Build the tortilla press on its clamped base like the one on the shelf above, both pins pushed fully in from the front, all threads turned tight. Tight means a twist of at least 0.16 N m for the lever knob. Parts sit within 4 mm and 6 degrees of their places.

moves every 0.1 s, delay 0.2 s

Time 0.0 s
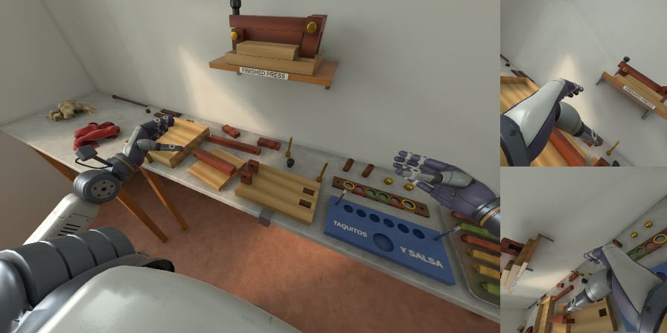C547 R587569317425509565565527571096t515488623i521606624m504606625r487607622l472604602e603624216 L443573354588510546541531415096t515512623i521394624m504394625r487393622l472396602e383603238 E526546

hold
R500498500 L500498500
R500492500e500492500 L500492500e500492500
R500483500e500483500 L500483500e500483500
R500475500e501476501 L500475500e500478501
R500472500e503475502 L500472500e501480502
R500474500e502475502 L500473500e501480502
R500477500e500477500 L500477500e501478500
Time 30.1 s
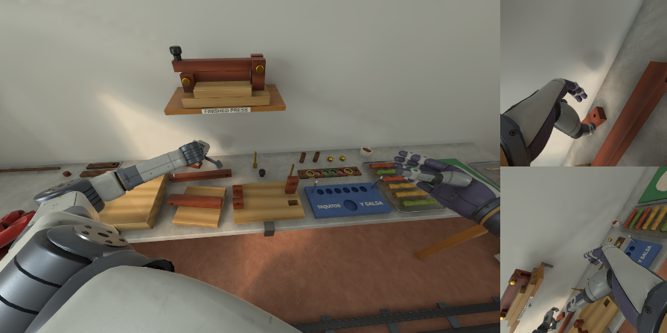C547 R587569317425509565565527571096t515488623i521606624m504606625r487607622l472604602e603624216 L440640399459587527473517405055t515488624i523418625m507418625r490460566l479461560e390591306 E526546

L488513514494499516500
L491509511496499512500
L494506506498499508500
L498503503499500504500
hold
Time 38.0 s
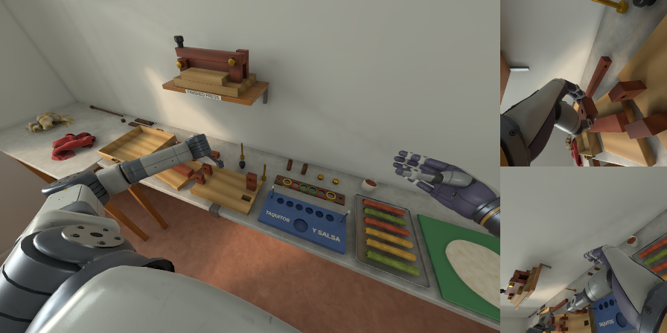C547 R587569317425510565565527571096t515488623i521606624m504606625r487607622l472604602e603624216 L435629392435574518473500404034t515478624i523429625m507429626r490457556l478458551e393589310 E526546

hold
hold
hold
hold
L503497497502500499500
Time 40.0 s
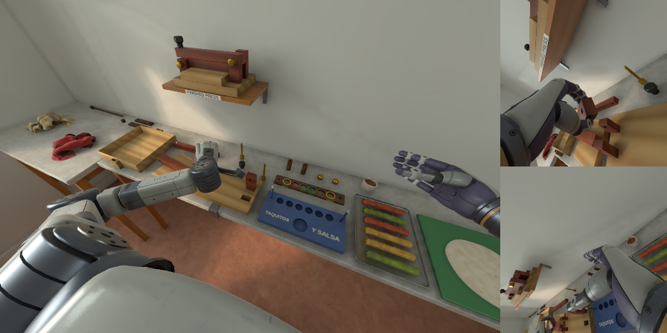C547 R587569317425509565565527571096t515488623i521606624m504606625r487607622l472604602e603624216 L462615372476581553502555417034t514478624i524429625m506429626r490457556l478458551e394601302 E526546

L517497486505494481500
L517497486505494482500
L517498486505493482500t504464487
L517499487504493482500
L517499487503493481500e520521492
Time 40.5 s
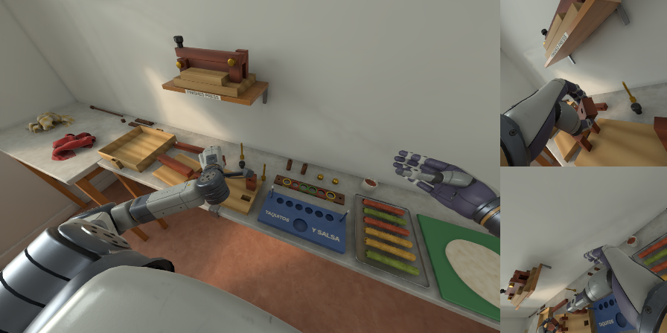C547 R587569317425509565565527571096t515488623i521606624m504606625r487607622l472604602e603624216 L470614366494580559526558423034t514478624i524429625m506429626r490457556l478458551e400610299 E526546

L517500486503493481500e521520491
L517503486503492482500e524521490
L518505486502492482500e528524486
L518505487501491482500e534528478
L517505487500490482500t505464487e542532467
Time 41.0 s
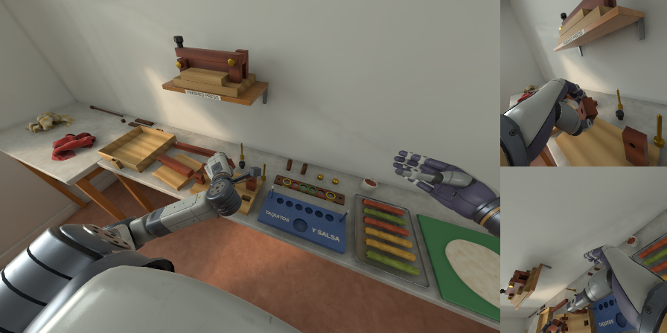C547 R587569317425509565565527571096t515488623i521606624m504606625r487607622l472604602e603624216 L480614359512576564553550431034t514478624i524429625m506429626r490457556l478458551e411622294 E526546

L516505488499490483500e547531461
L514506488498489483500e544525466
L513506489497489484500e539517476
L512506491497488484500e534511484
L512507492497489485500e530507486
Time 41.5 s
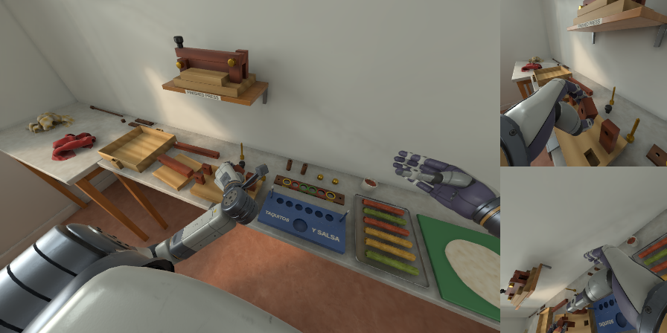C547 R587569317425509565565527571096t515488623i521606624m504606625r487607622l472604602e603624216 L489617352524570567578527444034t514478624i524429625m506429626r490457556l478458551e435637278 E526546

L512508492497489485500e526506486
L509513492497491488500e518504486
L507517494498493491500
L503519497499497495500
L501516499
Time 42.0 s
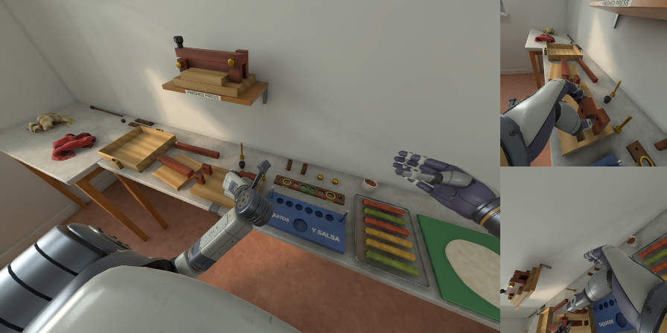C547 R587569317425509565565527571096t515488623i521606624m504606625r487607622l472604602e603624216 L494622348528567568591504458034t514478624i524429625m506429626r490457556l478458551e446640270 E526546

L500510500
L500504500500500500500t504470491i498514496m499515495
Lt504474492i498513496m499513495
hold
Li499513497
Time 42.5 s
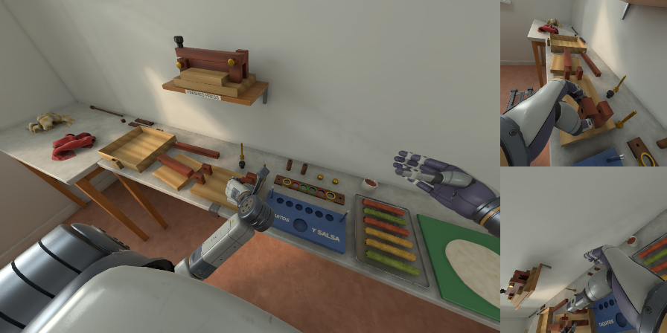C547 R587569317425509565565527571096t515488623i521606624m504606625r487607622l472604602e603624216 L495627348529567569591501460034t515478624i523429625m506429626r490457556l478458551e445640268 E526546

hold
L500501501499499499500
L500502502
L499504502499498500500t501473492m500512496
L499506502
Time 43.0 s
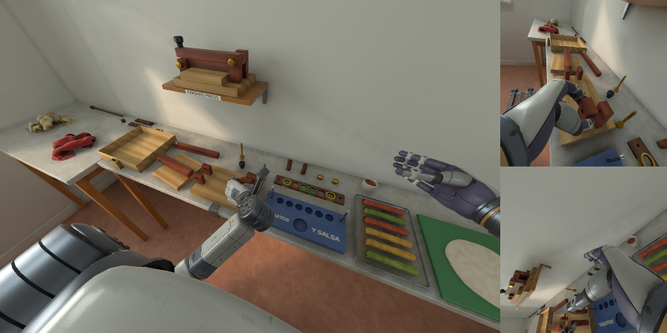C547 R587569317425509565565527571096t515488623i521606624m504606625r487607622l472604602e603624216 L495627348529567568592500460034t516478624i523429625m506429625r490457556l478458551e445640268 E526546

L499508501
L500508500
L500506499
L500504499500500499500t502472491i499514496m500514495
Lt503469490i499516496m500516495
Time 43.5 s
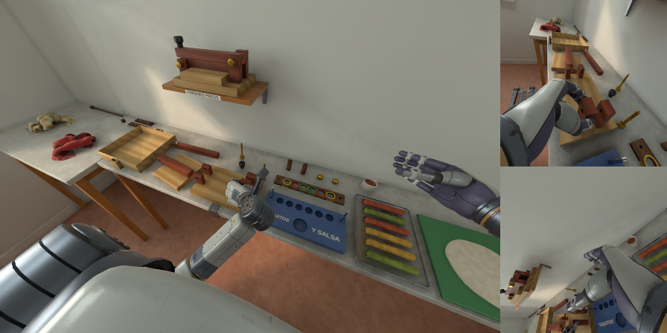C547 R587569317425509565565527571096t515488623i521606624m504606625r487607622l472604602e603624216 L495631349528567568592500462034t515478624i523429625m506429625r490457556l478458551e445640266 E526546

L500500500t503465488i498518495m499517494
Lt504464487i498518495m499518493
hold
L500500500
L500504500
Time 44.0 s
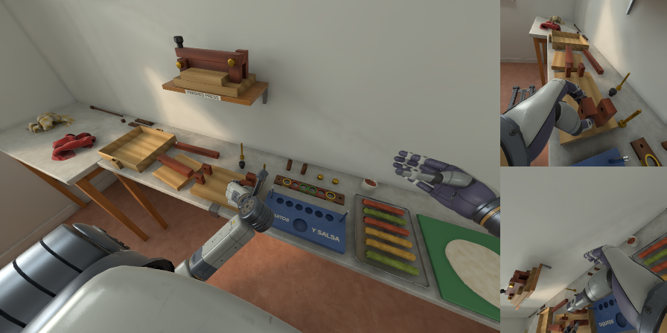C547 R587569317425509565565527571096t515488623i521606624m504606625r487607622l472604602e603624216 L495631348529567568592500462034t514478624i523429625m507429625r490457556l478458551e444640266 E526546

L500508500
L500511500e494500499
L500510500t503472491i498514496m499514495
L500507500t501490498i499505499m499505499
Lt500501500i500499500m500499500
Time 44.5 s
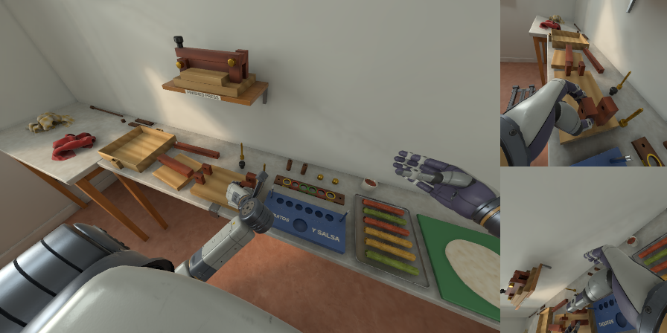C547 R587569317425509565565527571096t515488623i521606624m504606625r487607622l472604602e603624216 L495634349529567568592500462034t514478624i524429625m507429625r490457556l478458551e443640265 E526546

Lt500503500i500497500m500497500
Lt500504500i500495500m501495500
Lt500509500i500490500m500490500r500502504l501502502
Lt500507500i500493500m499493500r500501503l500501503
Lt500503500i500497500m499497499r500502506l501502506
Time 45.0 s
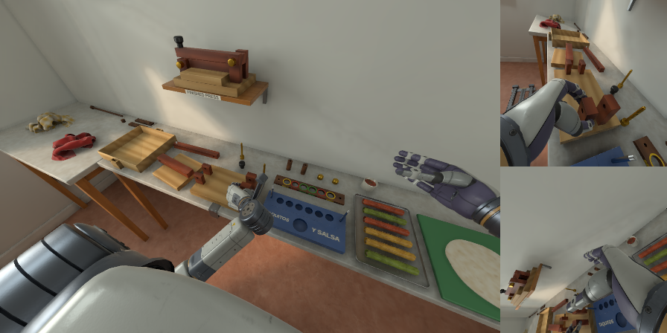C547 R587569317425509565565527571096t515488623i521606624m504606625r487607622l472604602e603624216 L495636349529567568592500462041t515481624i523426625m507425626r490457556l478458551e442640265 E526546

Lr500500504l500501504
L500500500m500501500r500500504l500500502
Lr500500502l500500502
Lr500500502
Lr500500502
